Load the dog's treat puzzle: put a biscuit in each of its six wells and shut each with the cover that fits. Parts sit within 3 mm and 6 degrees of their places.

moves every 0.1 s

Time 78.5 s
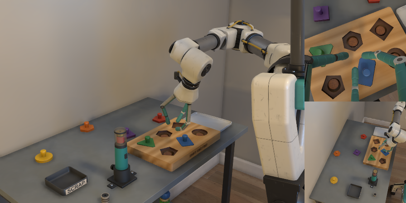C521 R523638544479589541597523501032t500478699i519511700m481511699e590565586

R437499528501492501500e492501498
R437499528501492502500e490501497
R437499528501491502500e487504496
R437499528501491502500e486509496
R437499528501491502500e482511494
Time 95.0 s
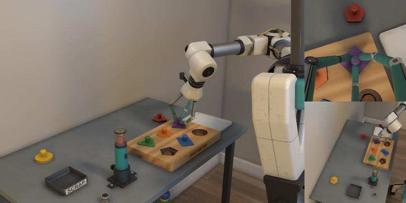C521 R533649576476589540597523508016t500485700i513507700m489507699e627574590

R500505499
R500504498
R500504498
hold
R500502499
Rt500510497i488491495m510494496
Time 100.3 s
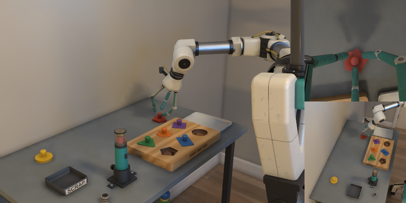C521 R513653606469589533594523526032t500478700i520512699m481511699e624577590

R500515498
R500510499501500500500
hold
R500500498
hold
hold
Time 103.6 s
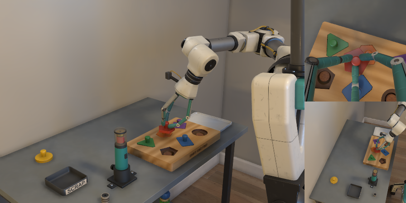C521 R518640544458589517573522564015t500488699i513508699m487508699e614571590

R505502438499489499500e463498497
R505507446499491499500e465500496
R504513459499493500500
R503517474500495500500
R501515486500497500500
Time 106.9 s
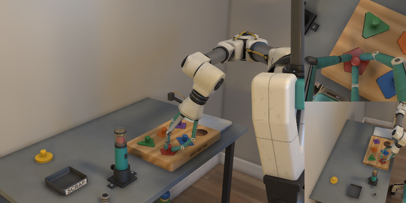C521 R519651521456589510563522574019t500485699i514509699m486508699e598576588

Rt500498500i502501500m498501500
Rt500494500i504502500m496502500
Rt500494500i504502500m496503500
Rt500495500m497502500
hold
R501497498
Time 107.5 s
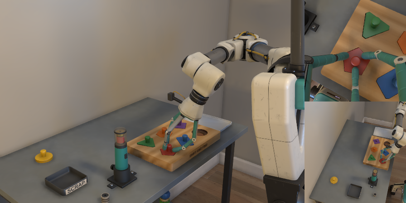C521 R519651521456589510563522574031t500478699i519511699m482511699e598576588

R503484498i501500500
R504469498
R492463501
R476468505500499500500
R456480511
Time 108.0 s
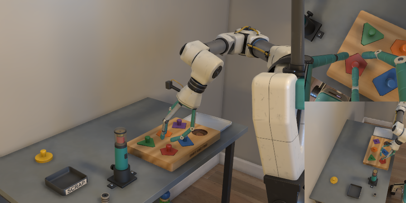C521 R516640522456589510563522574031t500478699i519511699m481511699e598571588

R444490515500499501500e482497496
R438496516500499501500
R436499515
R436499513501498501500
R435499512501498502500
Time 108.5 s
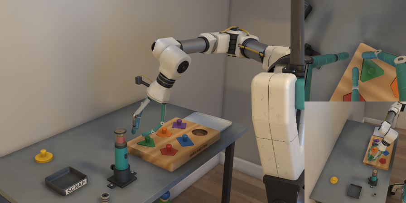C521 R490639529456589509562522576032t500478699i520511699m481511699e586571585

R435499510
R435499507500498502500e465503485
R434499504
R434499502500498502500
R434499499
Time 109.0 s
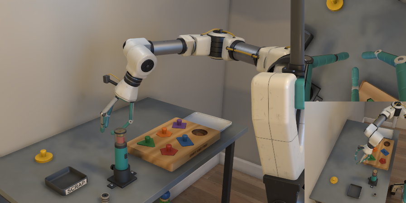C521 R461639532455589508559523577032t500478699i520511699m481511699e569572578

R434499497501498502500
R434498493501498502500
R435498491
R435499488500499502500
R435499487500499502500
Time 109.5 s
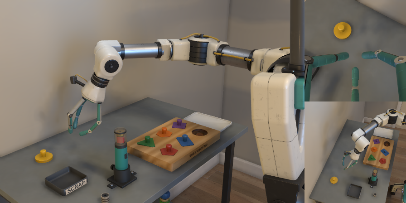C521 R433639529454589507557524578032t500478699i520511699m481511699e550574563

R436501485501498502500
R438502485
R446508485501499502500
R456513487
R472518491
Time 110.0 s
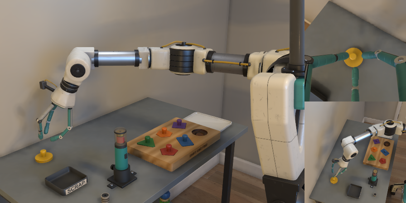C521 R410642523453588506556524580032t500478699i520511699m481511699e533577541

R484519495
R494513498
R499507499
hold
R501500499
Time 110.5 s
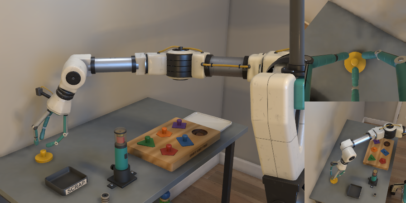C521 R407647523452588507555524580032t500478699i520511699m481511699e530580536

hold
hold
R501506498
R502513499
R502520499
R501520499
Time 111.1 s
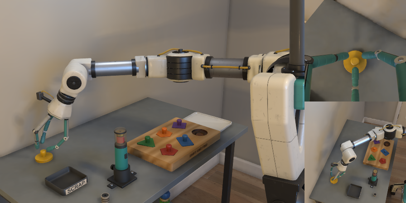C521 R407651523452588507555524580032t500478699i520511699m481511699e530582536

R501518499
R501515498
R501509499
hold
hold
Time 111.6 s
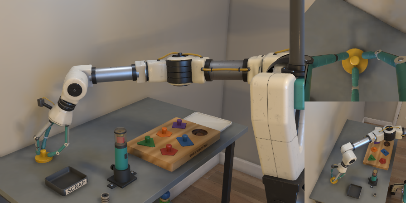C521 R407657523452588507555524580032t500478699i520511699m481511699e530585535

hold
Rt500502500i498499500m501499500
Rt500504500i496498500m503498500
Rt500504500
Rt500504500i496498500m503498500
Rt500504500i496498500m503498500
Rt500504500i496498500m503498500
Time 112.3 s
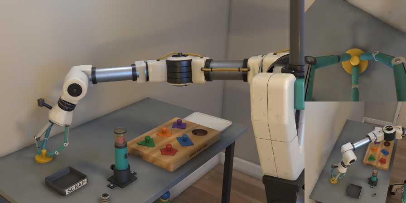C521 R407657523452588507555524580020t500484699i514508699m485508699e530585535

Rt500504500i496498500m503498501
Rt500501500i499499500m500500501
Rt500504498i494496498m505497498
Rt500508496i489493495m511494495
R501497499t500511496i486492494m513492494
R503486499t500510497m512493495
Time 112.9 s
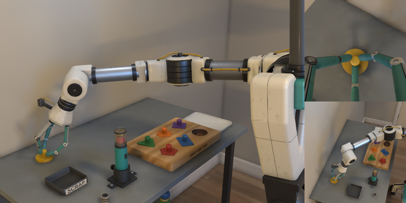C521 R408656523452588507555524580016t500486698i512507699m487507699e530585535

R507472500
R520461503
R536458507
R552466512
R562476514
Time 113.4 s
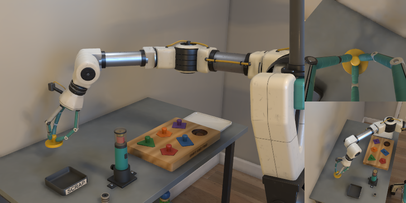C521 R420642526452587507555524580016t500487698i512507699m487507699e538578549

R567486515
R569493515
R569497515
R570499515
R569500515500501499500
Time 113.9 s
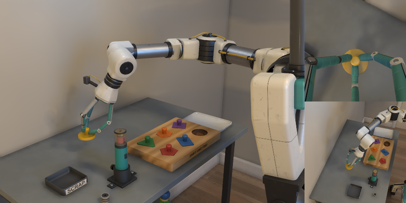C521 R448640533451587507555525580016t500487698i512507699m487507699e559575571

R569500515
R569500515
R569500516
R569499516
R569499515e564498521
